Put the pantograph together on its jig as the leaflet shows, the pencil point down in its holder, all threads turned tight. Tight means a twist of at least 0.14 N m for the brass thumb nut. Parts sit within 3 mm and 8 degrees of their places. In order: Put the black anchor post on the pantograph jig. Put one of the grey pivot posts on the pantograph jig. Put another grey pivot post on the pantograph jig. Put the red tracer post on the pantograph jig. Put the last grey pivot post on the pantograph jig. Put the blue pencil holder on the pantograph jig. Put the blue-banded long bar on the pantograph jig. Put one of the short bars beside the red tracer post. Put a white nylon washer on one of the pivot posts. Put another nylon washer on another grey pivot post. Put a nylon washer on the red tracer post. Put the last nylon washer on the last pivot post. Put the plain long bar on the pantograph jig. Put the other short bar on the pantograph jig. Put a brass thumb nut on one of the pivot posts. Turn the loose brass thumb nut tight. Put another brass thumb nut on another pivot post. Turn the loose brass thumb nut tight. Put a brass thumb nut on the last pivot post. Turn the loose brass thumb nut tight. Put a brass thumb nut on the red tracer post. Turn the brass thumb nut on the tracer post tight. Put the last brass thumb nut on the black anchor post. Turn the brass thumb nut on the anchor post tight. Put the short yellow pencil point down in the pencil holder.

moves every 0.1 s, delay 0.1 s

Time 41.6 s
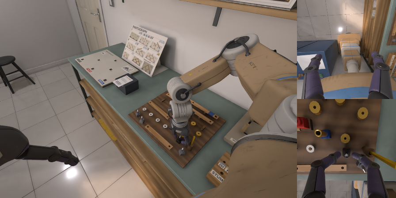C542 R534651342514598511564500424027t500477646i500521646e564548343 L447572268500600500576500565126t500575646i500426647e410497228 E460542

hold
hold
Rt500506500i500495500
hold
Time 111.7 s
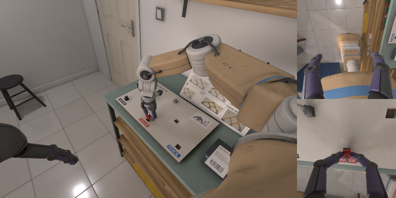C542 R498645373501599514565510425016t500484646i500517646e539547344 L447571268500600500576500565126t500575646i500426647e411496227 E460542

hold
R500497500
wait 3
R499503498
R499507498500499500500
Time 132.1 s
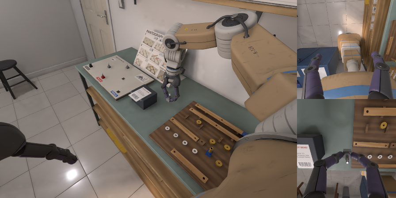C542 R524623385500600500565500424006t500489644i500512644e553534346 L446570268500600500576500565126t500575646i500426647e409496229 E460542

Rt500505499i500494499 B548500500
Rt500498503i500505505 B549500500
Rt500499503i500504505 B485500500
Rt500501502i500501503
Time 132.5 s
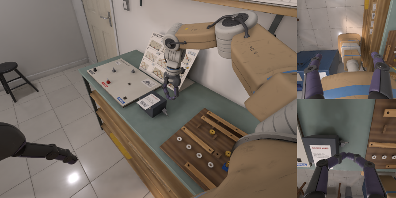C542 R524624384500600499565500424001t500491645i500509645e559533340 L447570267500600499576500565126t500575646i500426647e414496223 E460542

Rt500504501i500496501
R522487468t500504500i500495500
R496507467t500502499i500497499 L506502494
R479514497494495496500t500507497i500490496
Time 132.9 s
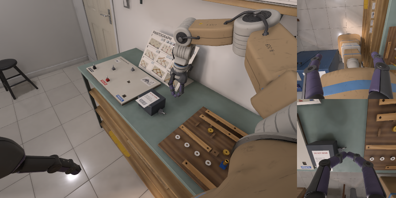C542 R525620384497600503564504423000t500494647i500508647e556533347 L449568265497600503576500565126t500575646i500426647e407495230 E460542

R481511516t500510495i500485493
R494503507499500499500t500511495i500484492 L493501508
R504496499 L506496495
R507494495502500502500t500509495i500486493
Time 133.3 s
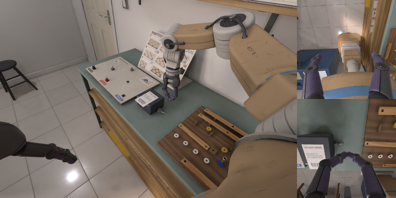C543 R525624384501600498565498424000t500495646i500506647e558533343 L447571267501600499576500565126t500575646i500426647e413496226 E460542

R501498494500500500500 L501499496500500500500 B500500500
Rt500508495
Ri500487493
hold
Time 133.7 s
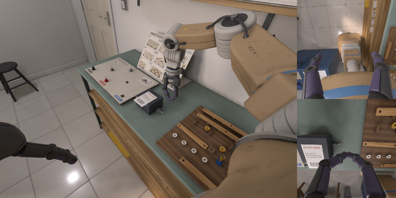C542 R524624384500600499565499424000t500495645i500506646e554534345 L446571268500600499576500565126t500575646i500426647e411496228 E460542

Rt500508496i500488494
R502499498501503502500t500506496i500490494
R500505499503511506500t500496499i500501498
R499512499505521511500t500482501i500516501
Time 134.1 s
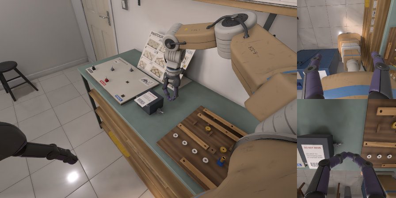C542 R524624384498600500562501422000t500494645i500506646e558535344 L446570268500600499576500565126t500575646i500426647e411496228 E460542

R498519500507531518500t500477501i500523502
R498523500506538524500t500483501i500519502 L500499498
R499525501503542529500 L500499498
R498525501500542531500t500499500i500503500
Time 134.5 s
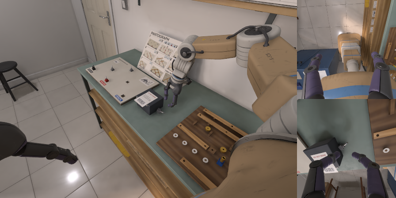C542 R522633385475596513518518403037t500472646i500526647e578544339 L446570268500600499576500565126t500575646i500426647e411496227 E460542

R498526501497540533500t500501500i500500499
R498523501496535532500i500499500
R500517500496525526500t500501500i500499500
R500511499497517518500t500501500i500499500
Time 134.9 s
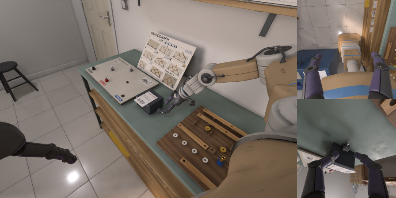C542 R521644387448580530459508409037t500473646i500527647e588553333 L446570268500600499576500565126t500575646i500426647e410496227 E460542

R500504499499507509500
Ri500499500
R500499498500500501500t500501500i500499500
Ri500499500
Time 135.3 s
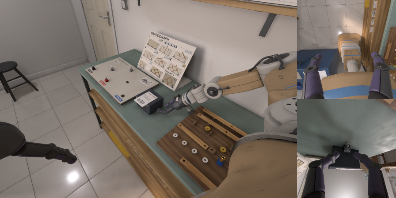C542 R521646387442574534450501413036t500473646i500526647e589554332 L446570268500600499576500565126t500575646i500426647e410496227 E460542

Ri500499500
R497500500e492500503 Le499497503
R492507502
R488512504500501500500
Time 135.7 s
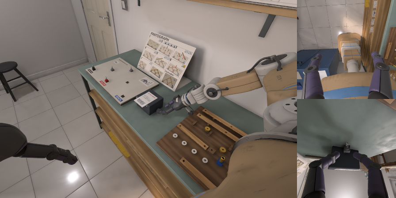C542 R519649388442574534450500413034t500474646i500525647e587557334 L446572268500600499576500565126t500575646i500426647e410497228 E460542

R488516504
R490511505
R493508503
R495505501
